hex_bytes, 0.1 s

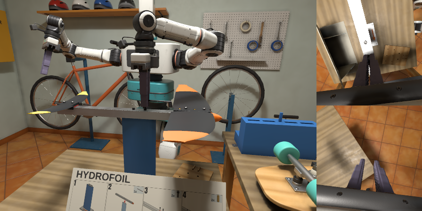R -575 108 982, -20 94 -27, -63 9 77, 24. L -44 173 646, 0 100 0, 25 1 97, 5. Base. Camera 588, 0 27 96, 100 -1 0

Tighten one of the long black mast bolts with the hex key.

800800800800800800CF08008007F38007FF755FF9800800800
